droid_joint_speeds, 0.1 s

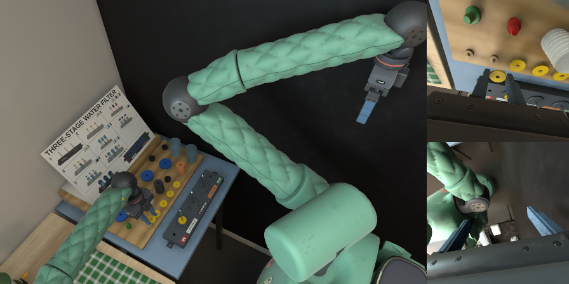R joints 124 -12 23 125 14 110 27, 103 -362 1523, 0 0 -100, 0 -100 0, 110. L joints 93 28 -99 106 -71 85 -101, 643 -15 944, -34 -2 -94, 6 -100 0, 31. Torso joints 651. Base. Camera 133 316 2059, 34 -54 -77, -86 -51 -2

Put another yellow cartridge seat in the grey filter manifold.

[-0.01, 0.00, 0.00, 0.02, 0.00, -0.01, 0.00, 0.00, 0.11, -0.24, 0.12, 0.08, 0.15, 0.01, 0.33, 0.74, 0.010, 0.000, 0.000, 0.00]
